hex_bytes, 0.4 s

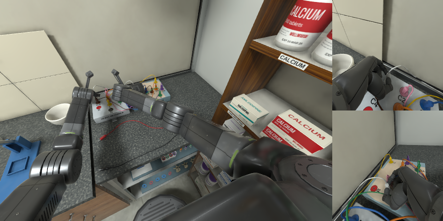R -196 504 628, -37 72 59, 85 -1 53, 2, tips 18 34 106, 19 58 108, 6 45 64, -10 43 57, -22 42 51. L -423 503 583, 18 76 63, 96 2 -29, 2, tips 18 -34 106, 18 -57 108, 6 -45 63, -10 -43 57, -22 -42 51. Base. Camera 572, 0 74 67, 100 0 0

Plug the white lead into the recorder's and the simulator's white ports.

7D47FE8237F67F57F9FFF8008008008008008008008008008008008008008008007D980682A800800800FFF800800800800800800800800800800800800800800800800800800
